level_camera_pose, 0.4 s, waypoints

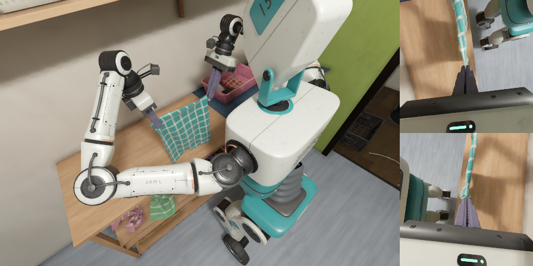R 1 461 617, -33 91 -25, -60 0 80, 2. L -200 461 463, 14 98 11, 60 0 -80, 2. Base. Camera 773, -7 75 66, 100 9 0
R500615404467591475440500580002 L450615366514598511560500420002 B500500500

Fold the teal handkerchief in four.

R501615405478597486446500584000 L449616366515598512561500421000
